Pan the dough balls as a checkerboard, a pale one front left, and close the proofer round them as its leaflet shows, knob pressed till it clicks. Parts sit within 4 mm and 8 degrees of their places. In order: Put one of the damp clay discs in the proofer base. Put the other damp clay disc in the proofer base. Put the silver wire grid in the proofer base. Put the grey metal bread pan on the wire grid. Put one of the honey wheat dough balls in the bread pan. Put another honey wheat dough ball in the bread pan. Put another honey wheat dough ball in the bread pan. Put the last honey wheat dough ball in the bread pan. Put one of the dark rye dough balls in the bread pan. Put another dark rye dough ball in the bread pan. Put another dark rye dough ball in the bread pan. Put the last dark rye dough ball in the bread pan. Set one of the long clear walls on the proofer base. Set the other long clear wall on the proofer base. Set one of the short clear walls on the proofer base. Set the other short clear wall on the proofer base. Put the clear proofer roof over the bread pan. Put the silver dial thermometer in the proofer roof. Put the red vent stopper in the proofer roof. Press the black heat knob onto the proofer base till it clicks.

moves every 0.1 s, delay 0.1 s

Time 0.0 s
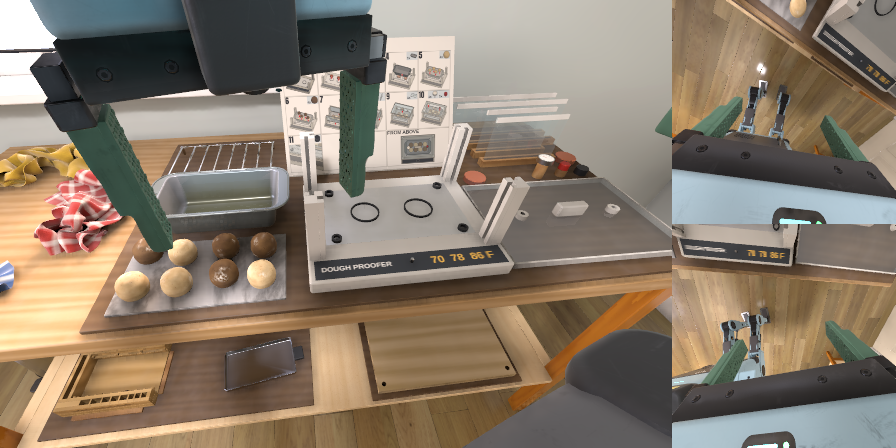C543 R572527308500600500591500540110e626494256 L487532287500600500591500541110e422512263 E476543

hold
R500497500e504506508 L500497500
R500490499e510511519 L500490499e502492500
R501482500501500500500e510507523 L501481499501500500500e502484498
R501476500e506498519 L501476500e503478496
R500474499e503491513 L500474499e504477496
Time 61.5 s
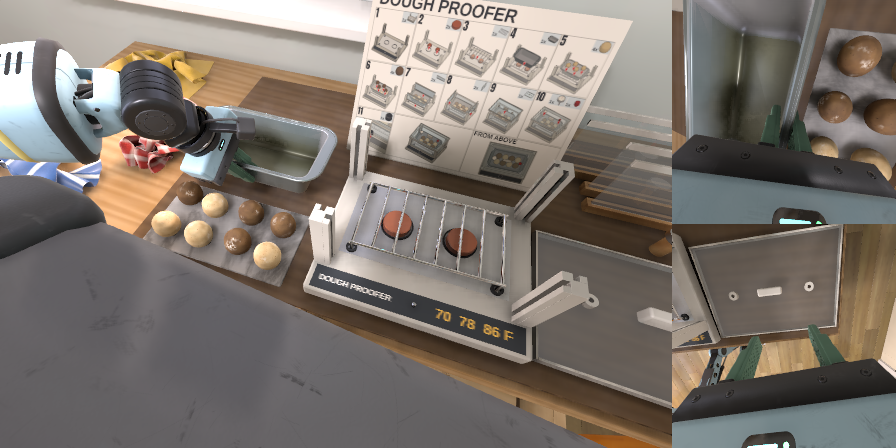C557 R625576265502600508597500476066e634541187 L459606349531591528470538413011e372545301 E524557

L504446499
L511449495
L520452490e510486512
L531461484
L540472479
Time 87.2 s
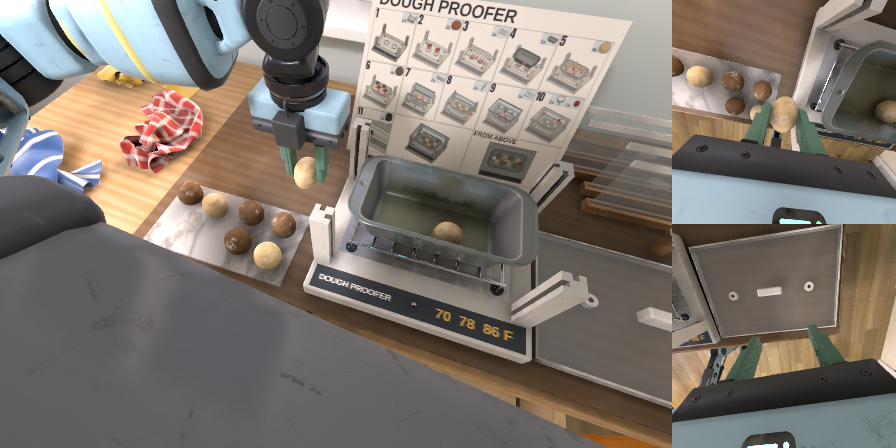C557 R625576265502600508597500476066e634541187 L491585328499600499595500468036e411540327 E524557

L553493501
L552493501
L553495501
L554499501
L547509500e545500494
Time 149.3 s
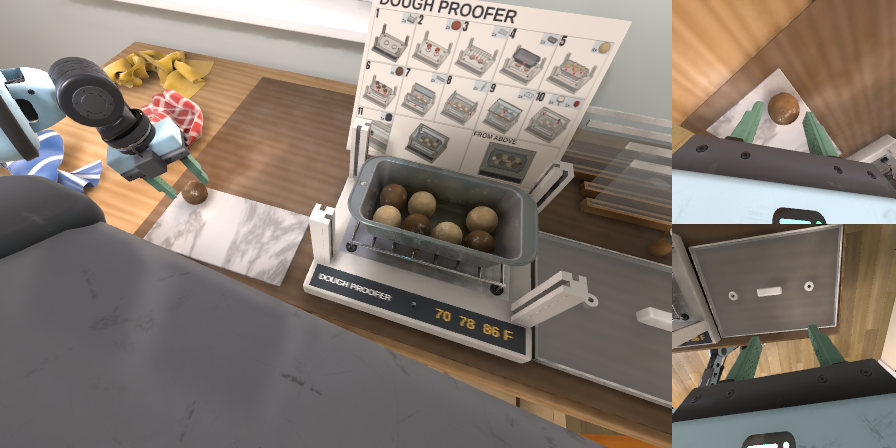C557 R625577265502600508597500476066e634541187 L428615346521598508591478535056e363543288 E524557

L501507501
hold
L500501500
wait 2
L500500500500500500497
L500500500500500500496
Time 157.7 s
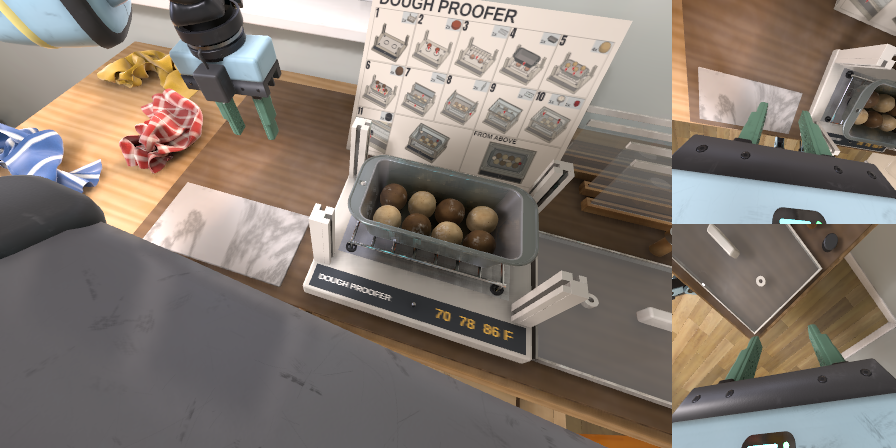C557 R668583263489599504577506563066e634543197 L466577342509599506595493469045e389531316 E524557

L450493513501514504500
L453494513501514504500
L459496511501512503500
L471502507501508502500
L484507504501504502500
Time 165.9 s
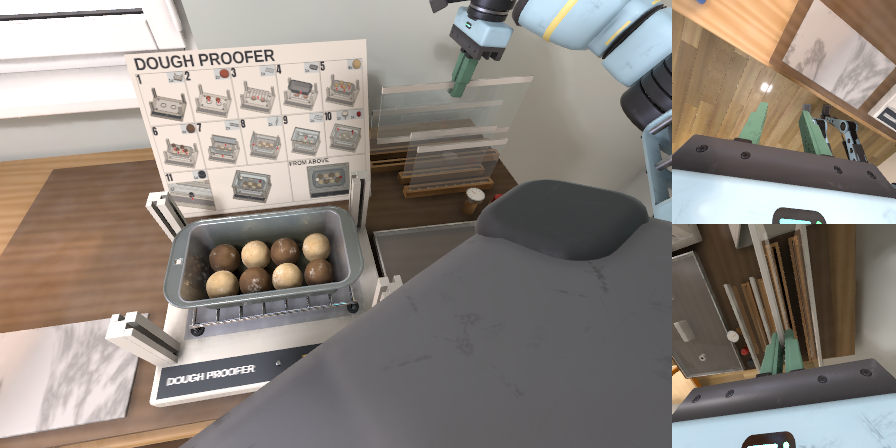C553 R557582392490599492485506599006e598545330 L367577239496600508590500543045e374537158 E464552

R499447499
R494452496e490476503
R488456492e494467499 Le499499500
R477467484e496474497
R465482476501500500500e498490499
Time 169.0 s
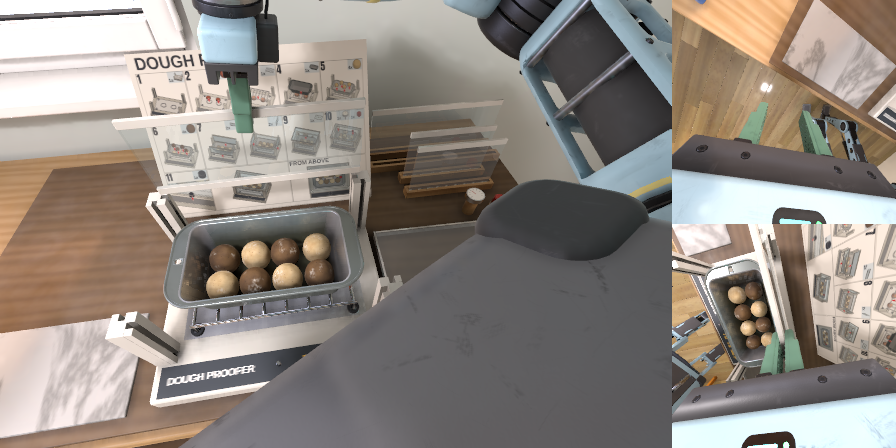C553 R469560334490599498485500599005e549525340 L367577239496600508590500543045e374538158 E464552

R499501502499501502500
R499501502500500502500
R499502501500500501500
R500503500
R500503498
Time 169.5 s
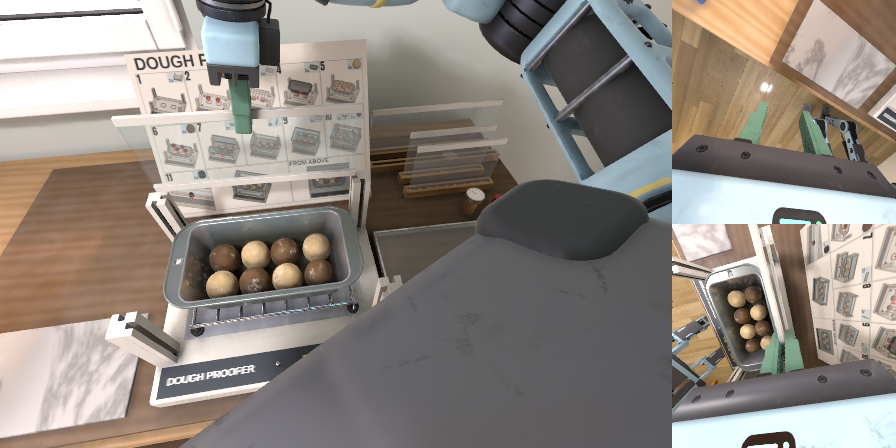C553 R469561335487599498485500599005e550526340 L367577239496600508590500543045e374538158 E464552

R500502497
R501502496
R501502496
R502502498
R502502500499501499500
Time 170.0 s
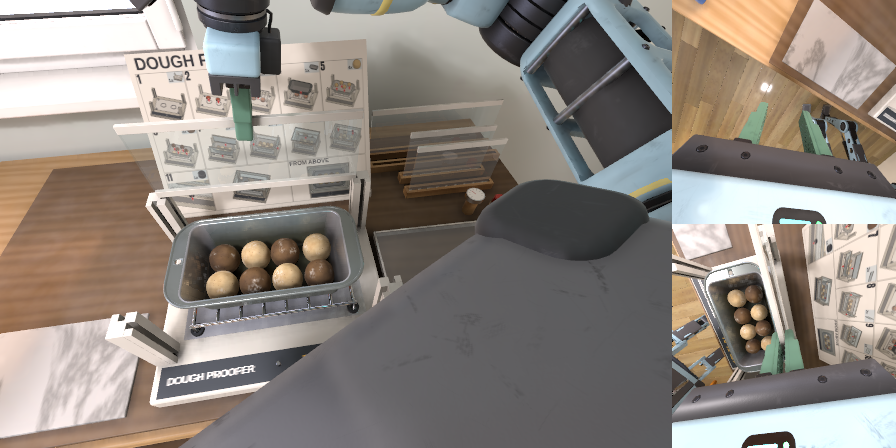C553 R469563334487599498485500599006e551527340 L367577239496600508590500543045e374538158 E464552

R501502502
R499502503499501499500
R499501504
R499501503
R499501500501500499500
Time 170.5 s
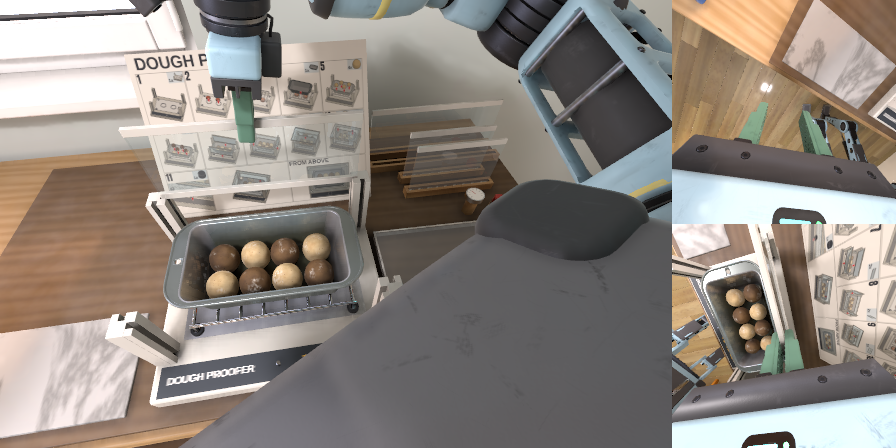C553 R469565335488599497486501599006e550528340 L367577239496600508590500543045e374538158 E464552

R499502498
R499501498
hold
hold
R500506499
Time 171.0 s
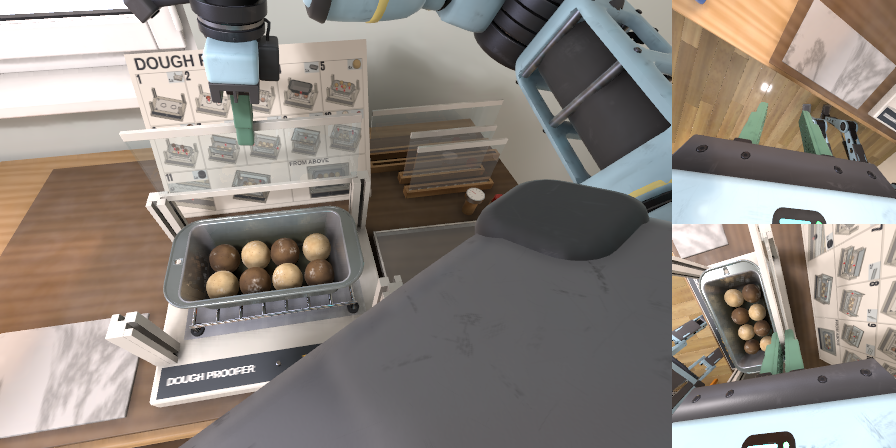C553 R469565335489599498486500599006e550528340 L367577239496600508590500543045e374538158 E464552

R500514499
R500523500
R500531501
R500536500e503515502
R500536500e501513501
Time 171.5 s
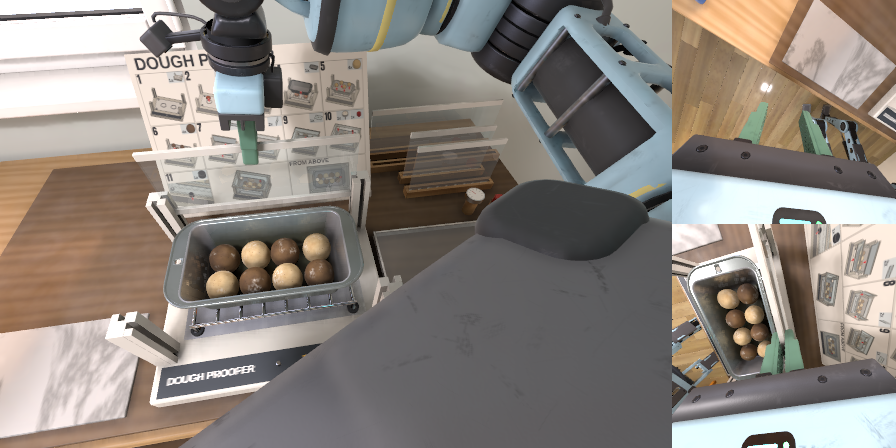C553 R468576335489599498486500599005e550533341 L367577239496600508590500543045e374538158 E464552

R500533500
R500528500
R500522500
R500512500
R500505500
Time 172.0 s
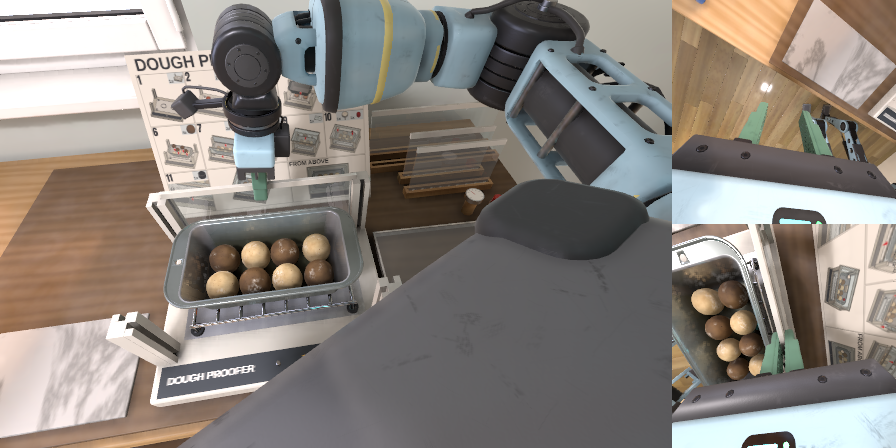C553 R468593335489599498486501599005e551541342 L367578239496600508590500543045e374538158 E464552

R500501500
hold
hold
R500500500500500500519
hold
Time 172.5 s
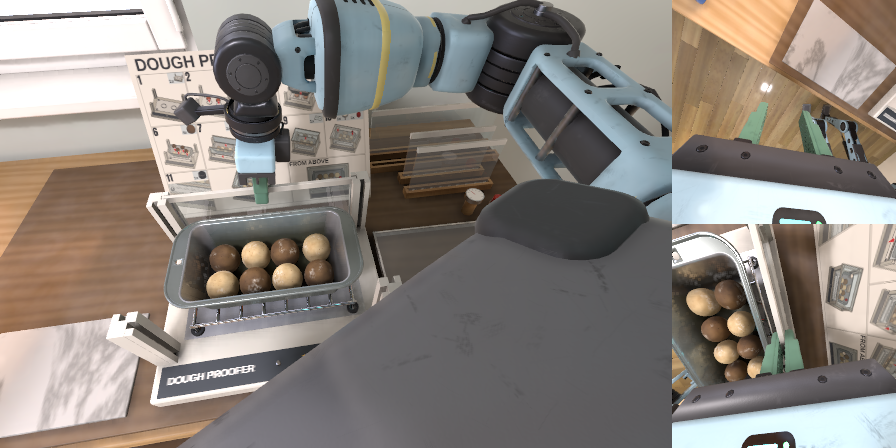C553 R468595335490599498486500599006e551542342 L367578239496600508590500543045e374538158 E464552

hold
hold
R500495500
R500486500
R506476504
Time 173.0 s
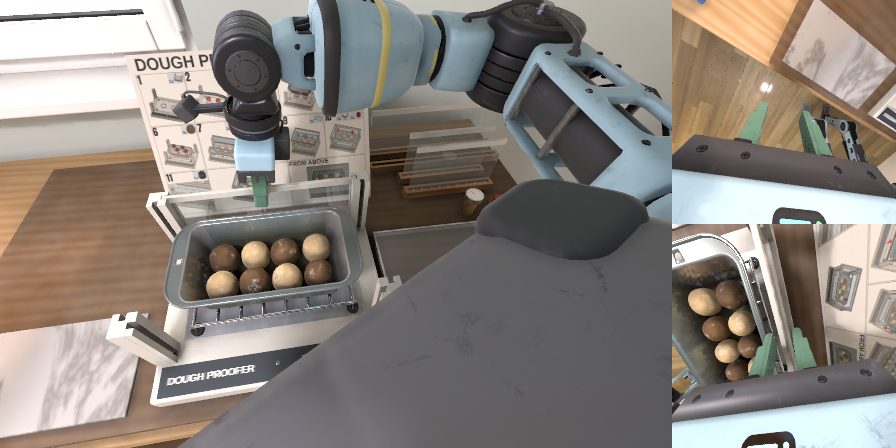C553 R468594335489599498486500599025e551542342 L367578239496600508590500543045e374538158 E464552

R515471512
R526476521
R536489529499500500500e534495499
R541498534e539498497
R542501534499500500500
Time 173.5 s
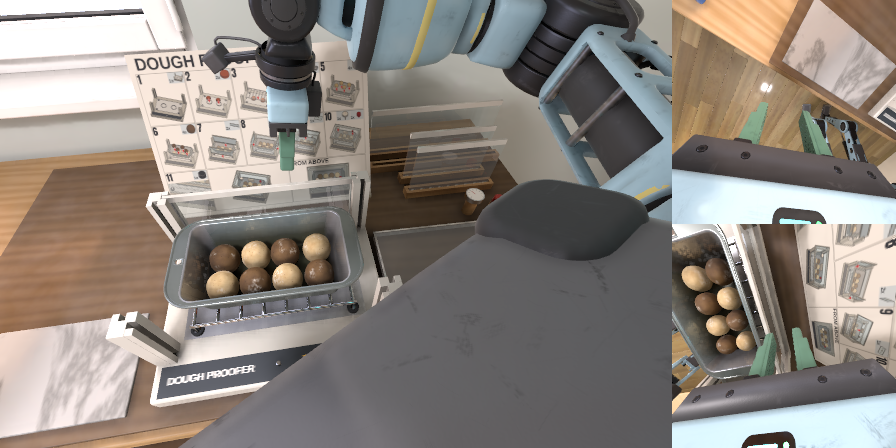C553 R482582345489599497486501599025e562537341 L367577239496600508590500543045e374537158 E464552

R541501534
R541503534
R541502534500500499500
R542502534499500499500
R541501534e521499493
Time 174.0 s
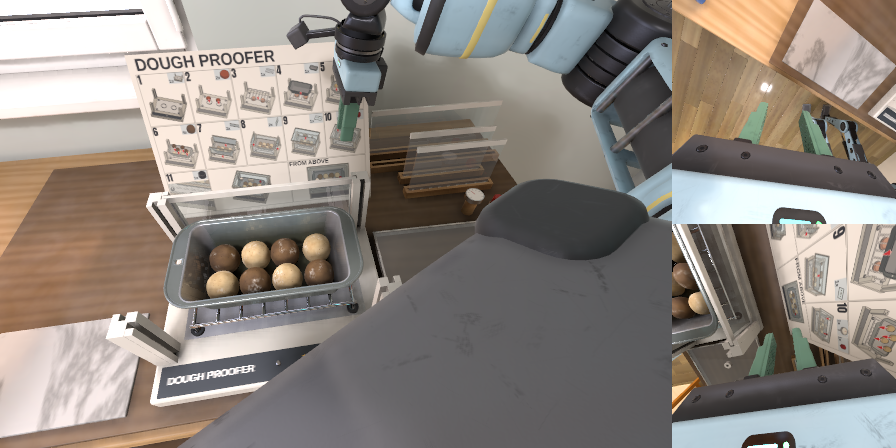C553 R505583364490599496486503599025e580539338 L367577239496600508590500543045e374538158 E464552

R542501535
R542501534
R542502534500500499500
R541502534
R541502535499500499500
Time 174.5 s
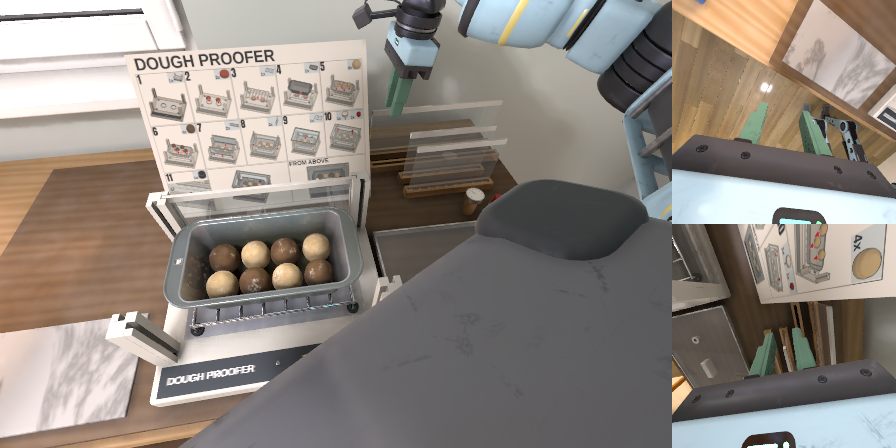C553 R528584383490599494486504599025e589540335 L367577239496600508590500543045e374538158 E464552

R541502534e500497500
R541502534e497496501
R540503532
R536508529
R527514521500500499500
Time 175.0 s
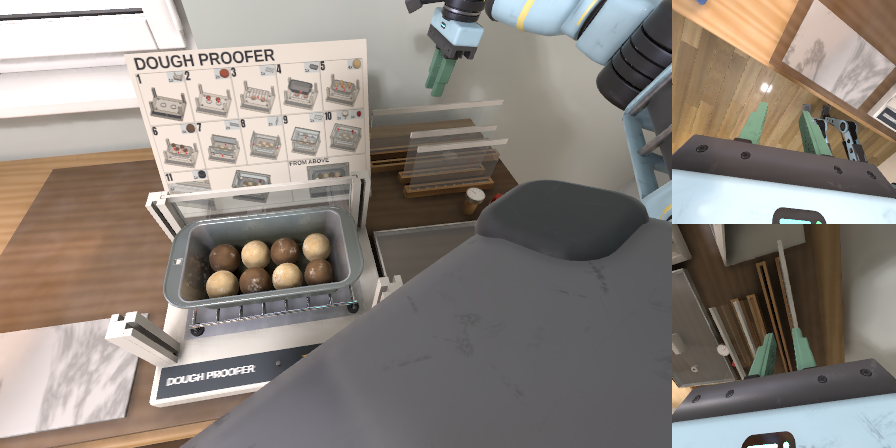C553 R549584399490599493485505599025e589539335 L367577239496600508590500543045e374537158 E464552

R513515511
R504513505
hold
R500501500
R500500500500500500500
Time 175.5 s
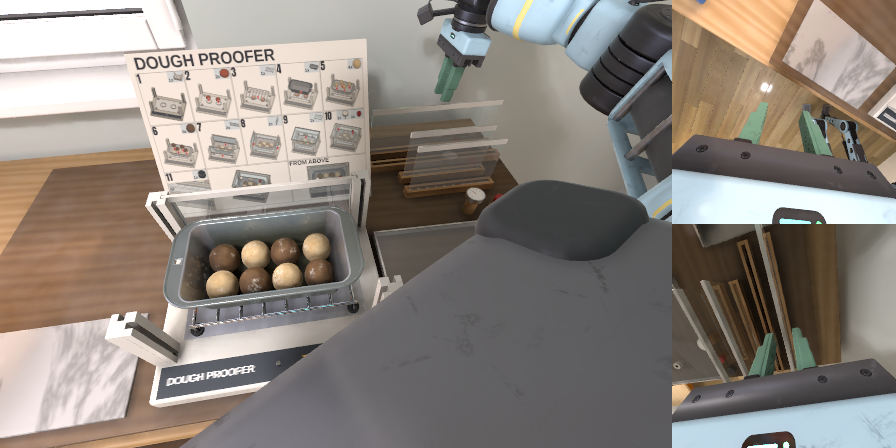C553 R556591405490599493485506599025e586541336 L367577239496600508590500543045e374537158 E464552

R500500500
hold
hold
R499503498500500500504
R498507496
R497512495
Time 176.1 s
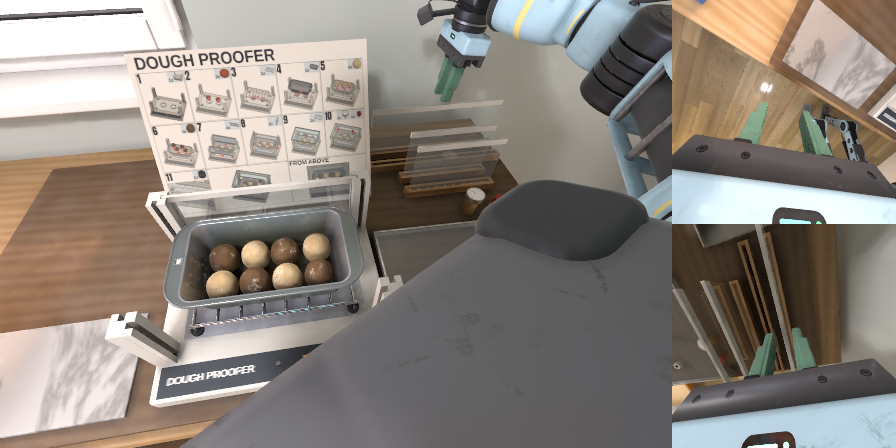C553 R556591405491599493485506599025e586541336 L367577239496600508590500543045e374537158 E464552

R497516494
R498517496
R500516498
R500512500
R500508500
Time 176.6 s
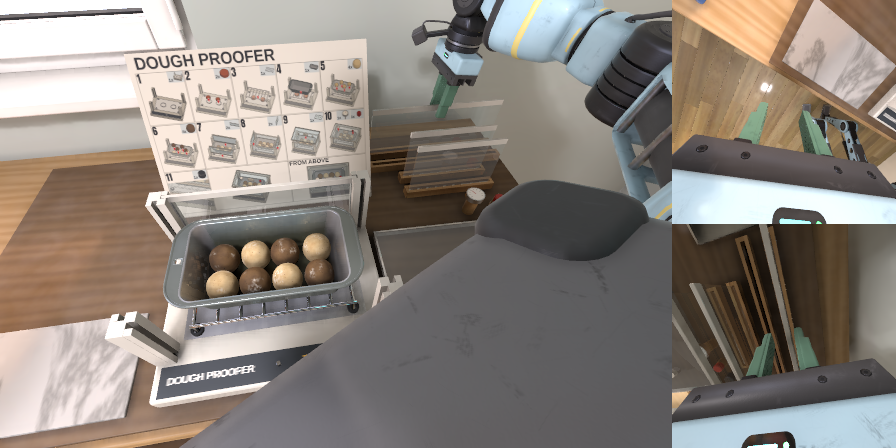C553 R555599403491599493485506599029e589545335 L367577239496600508590500543045e374537158 E464552

R500503500
hold
hold
R500500500500500500472
hold
hold
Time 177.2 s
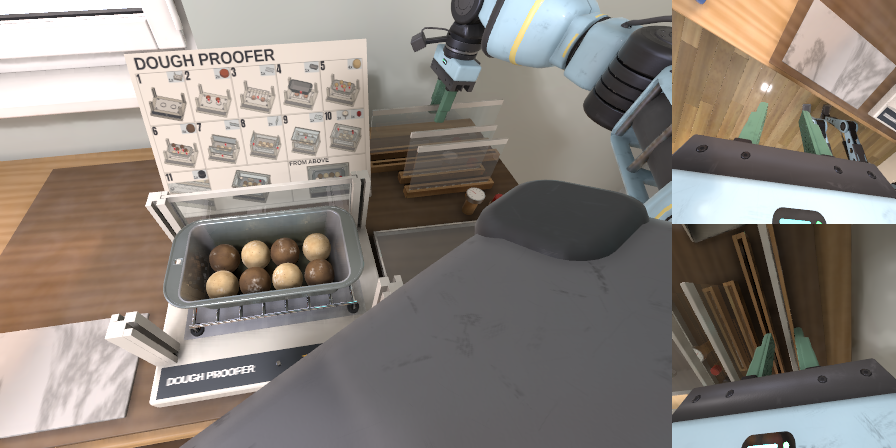C553 R555601403491599493485506599023e589545335 L367577239496600508590500543045e374537158 E464552

hold
hold
hold
R500495499
R500486499
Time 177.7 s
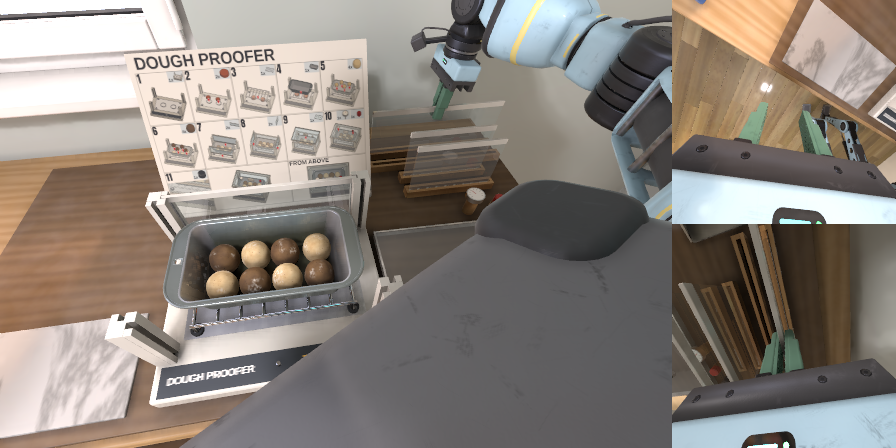C553 R555601403490599493485505599006e589545335 L367577239496600508590500543045e374537158 E464552

R501473494e505487497
R502461487
R503453481
R503452479
R503451479
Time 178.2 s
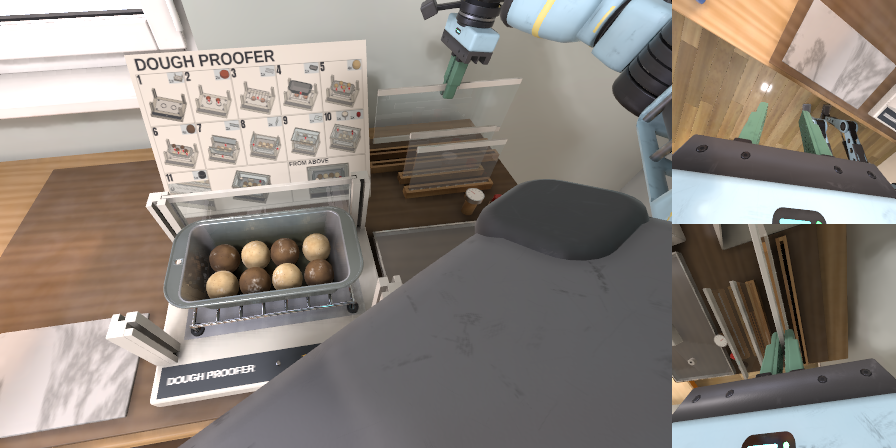C553 R556586398491599493485506599005e593540333 L367577239496600508590500543045e374538158 E464552

R502451478
R499453475
R495456471
R490462466
R483468462500500501500e509491493 Le499500500
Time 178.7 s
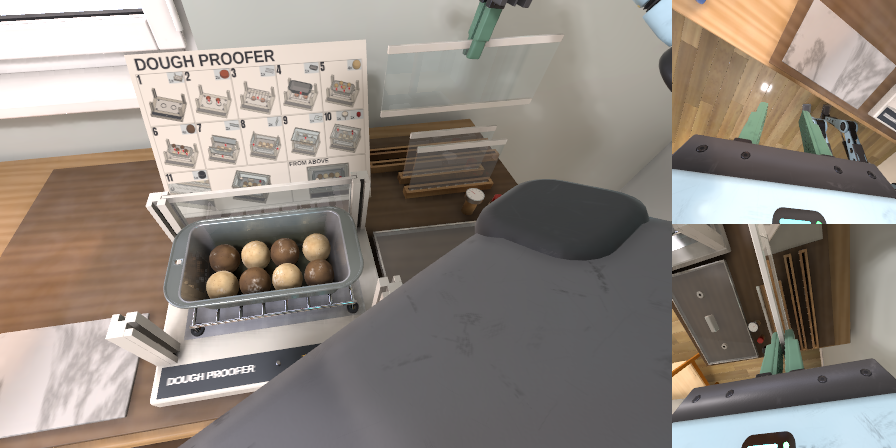C553 R555559383491599493486506599005e600535329 L367577239496600508590500543045e374538158 E464552

R477476460e507492494
R473483458e504495496
R470490457e501497499
R467495457500499500500e498498501
R465500458e496496502
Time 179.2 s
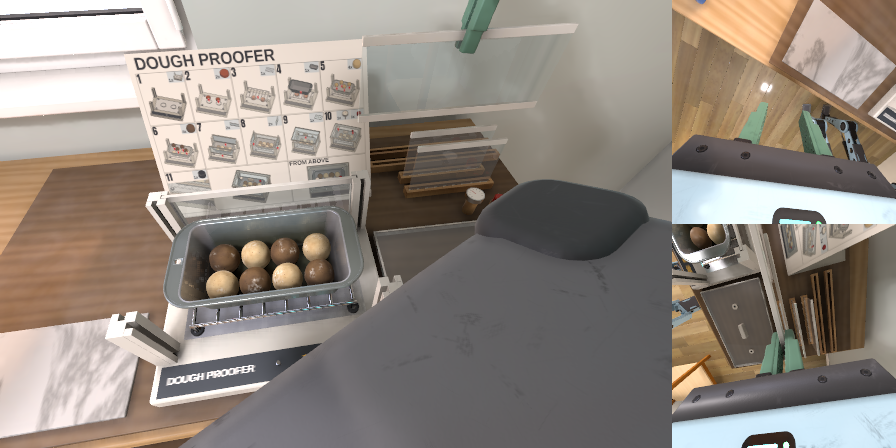C553 R542549361491599494486504599005e603531326 L367577239496600508590500543045e374538158 E464552

R465503459500500501500
R465503460
R465504459
R465504459500499500500
R465504459
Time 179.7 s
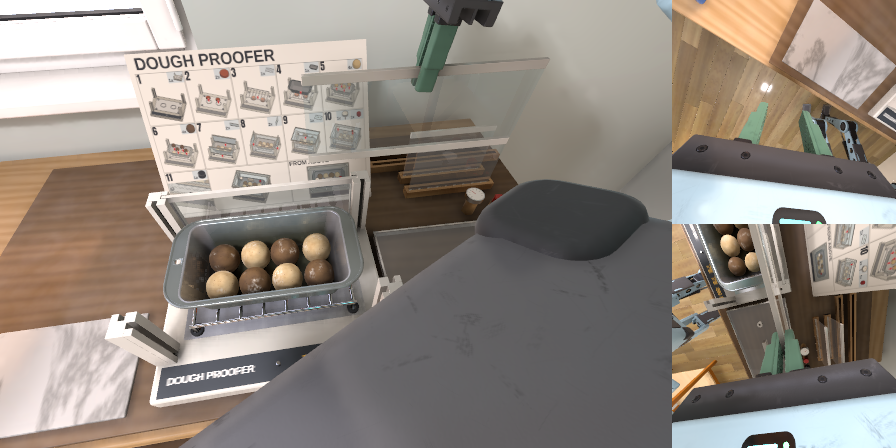C553 R523551339490599495486503599005e598529329 L367577239496600508590500543045e374538158 E464552

R465504459500500501500e474488510
R465505459500500501500e471487510
R465504459e467486510
R465504459e462485509
R466504460500500500500e459486508
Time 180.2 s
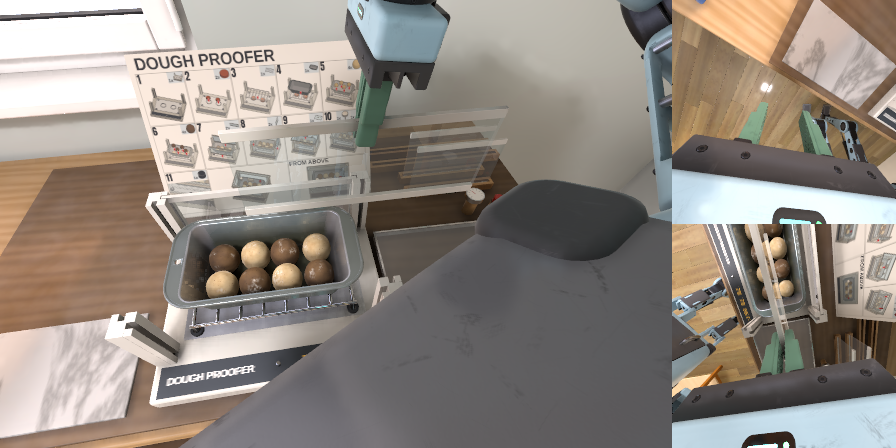C553 R504553316490599496485502599005e583523335 L367577239496600508590500543045e374537158 E464552

R466504460e455486506
R465504459501499501500e452483502
R466505459e452484499
R468504461e451487496
R470504465500500500500e454487493
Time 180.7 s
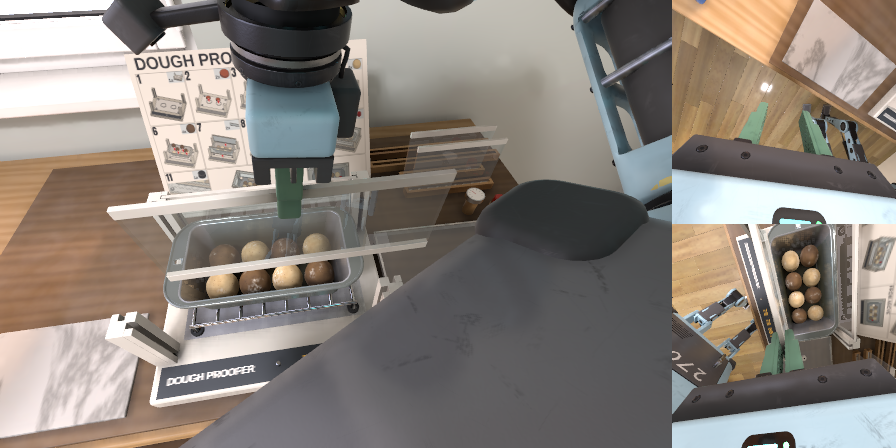C553 R487556297490599498485500599005e558514337 L367577239496600508590500543045e374538158 E464552

R477506474
R487510485
R494508493
R499503499
R500500500
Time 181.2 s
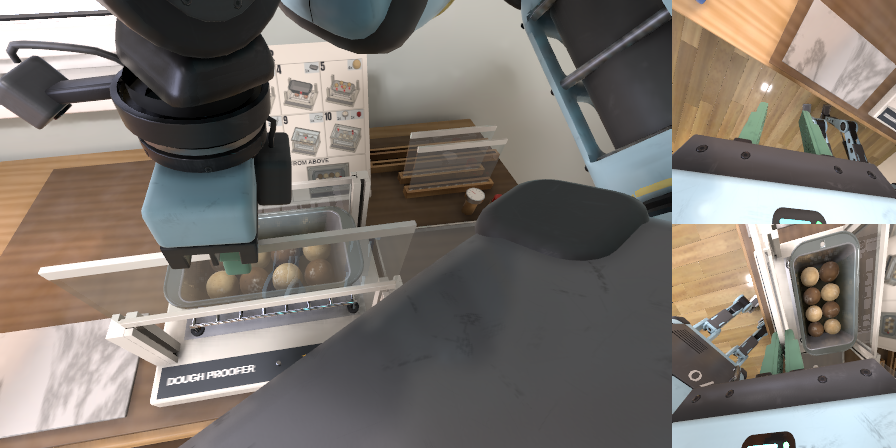C553 R477560285490599498485500599005e542512334 L367577239496600508590500543045e374538158 E464552

hold
hold
hold
R499501502500500501500
R498502504499501502500
R498502505
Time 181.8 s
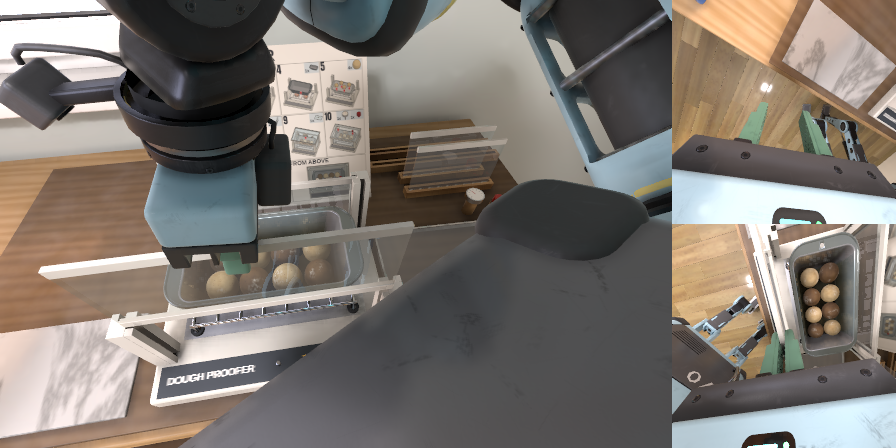C553 R477561285489599498485500599005e542512335 L367577239496600508590500543045e374538158 E464552

R498502504499500501500
R498503502
R499503500
R500503498
R501503497
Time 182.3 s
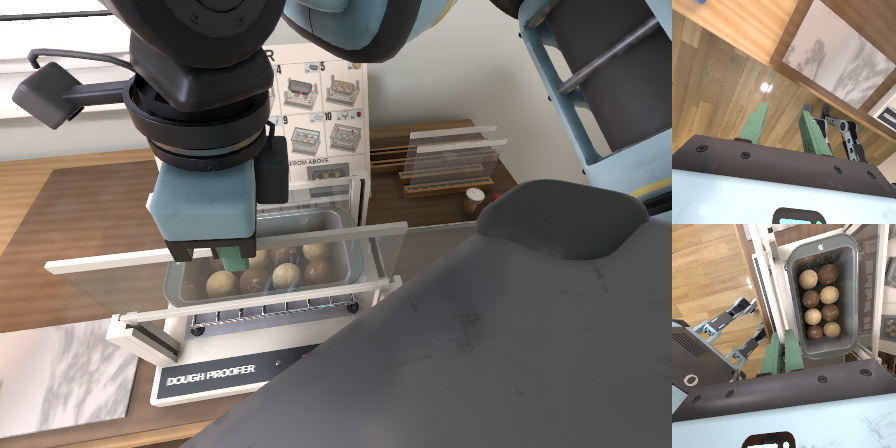C553 R476562287489599497485501599005e543514336 L367577239496600508590500543045e374538158 E464552

R501503496
R500503497
R501502499500500500500
R501502500500501499500
R501502502
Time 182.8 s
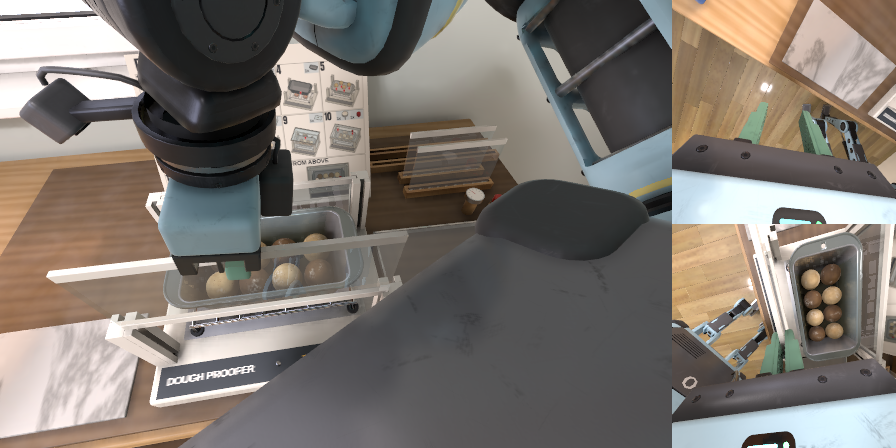C553 R476564285487599497485501599005e542514336 L367577239496600508590500543045e374538158 E464552

R500502503500501498500
R500503504
R499502504
R499501502501500498500
R499502499
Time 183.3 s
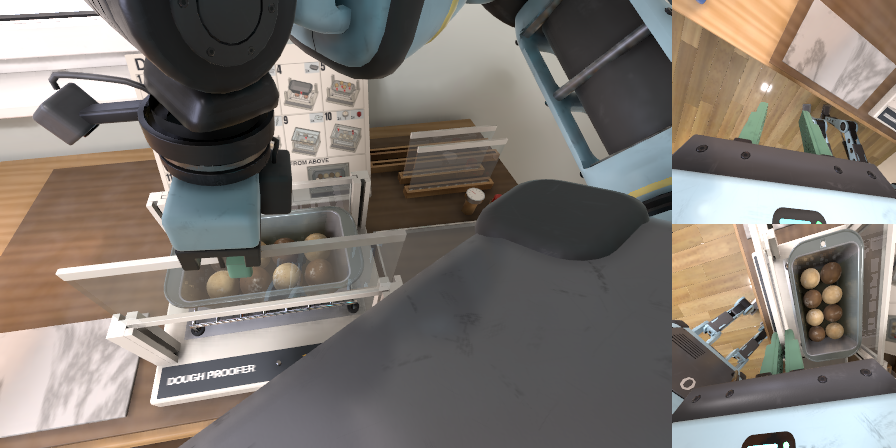C553 R476565287489599496486503599005e543516336 L367577239496600508590500543045e374538159 E464552

hold
hold
hold
R500506500
R500514500
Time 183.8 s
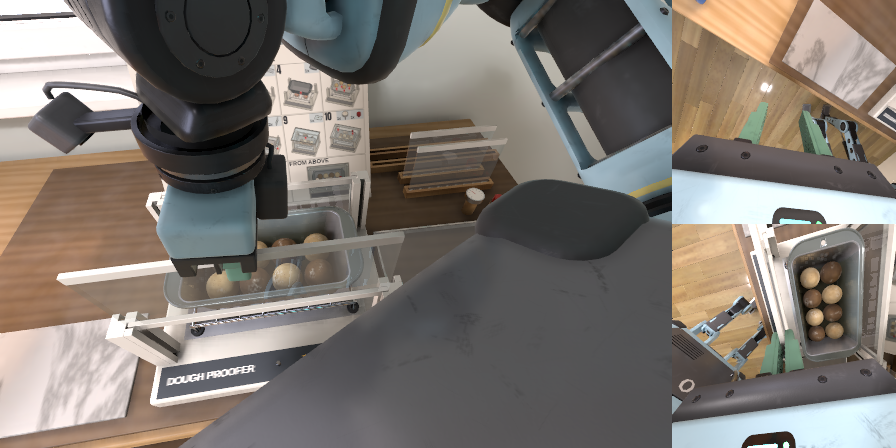C553 R476566286490599497486501599005e541515336 L367577239496600508590500543045e374538158 E464552

R500523500e498510503
R500530500e497512503
R500536500e496516504
R500537501
R500533501
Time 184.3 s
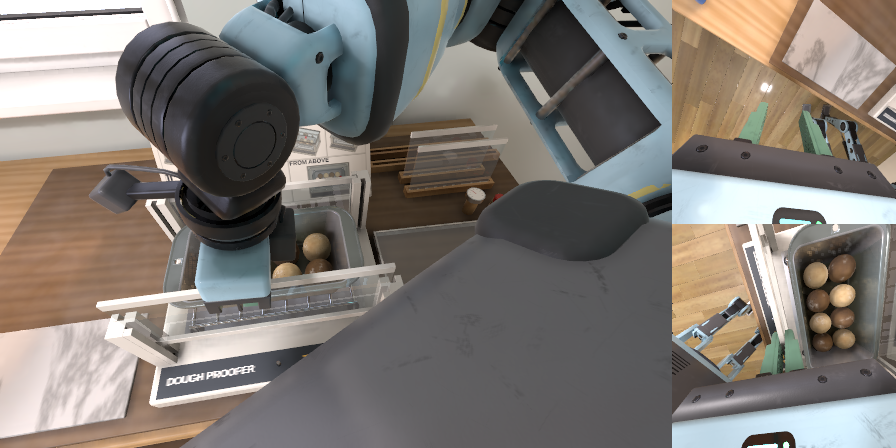C553 R476582286490599497486501599005e540521337 L367577238496600508590500543045e374537158 E464552

R500528501
R500521501
R500513501
R500506501
hold
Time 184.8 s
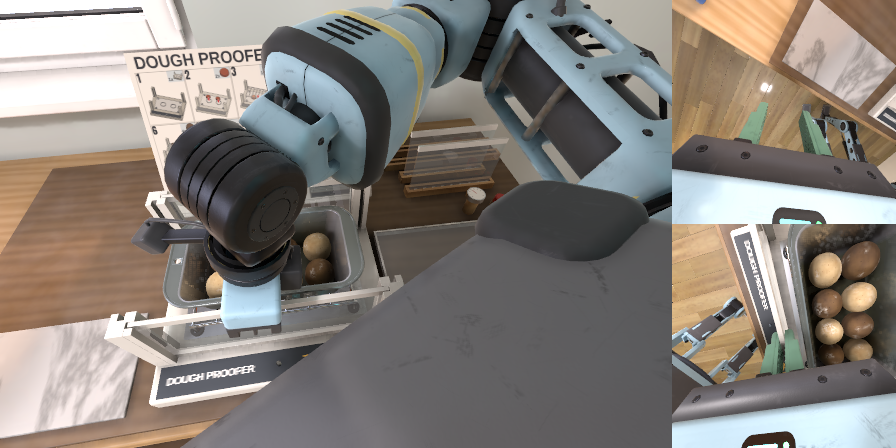C553 R476593285490599497486501599006e538529339 L367576238496600508590500543045e374537158 E464552

hold
R500499500
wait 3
R500500500500500500519
hold
hold
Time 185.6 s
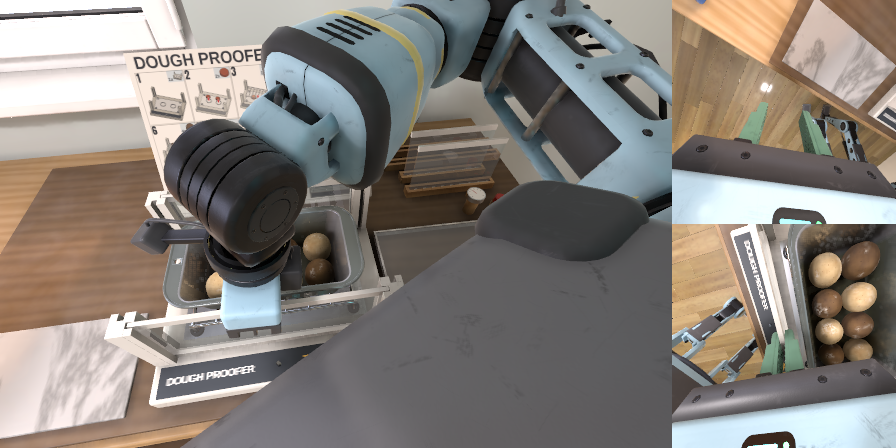C553 R476593285490599498486501599008e538529339 L367576238496600508590500543045e374537158 E464552

hold
R500497500
R500489501
R503481504
R510473511
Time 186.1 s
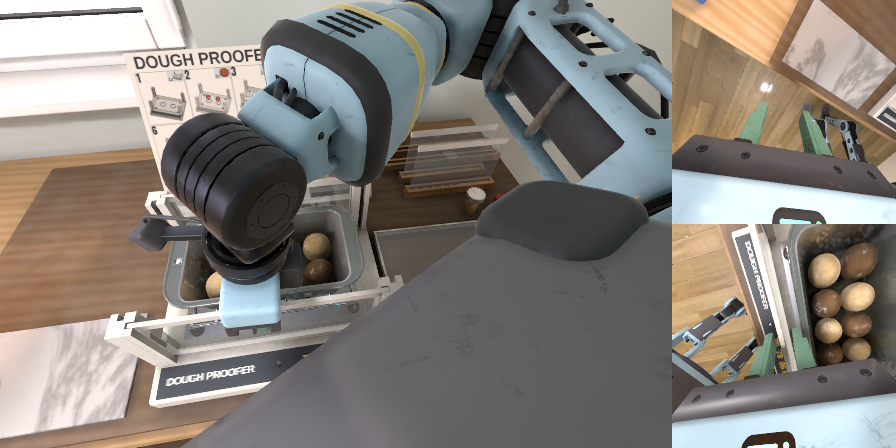C553 R476591285490599498486501599024e538528339 L367576238496600508590500543045e374537158 E464552

R519473519
R529485529
R535498535e557505503
R536503537499500500500
R536503537
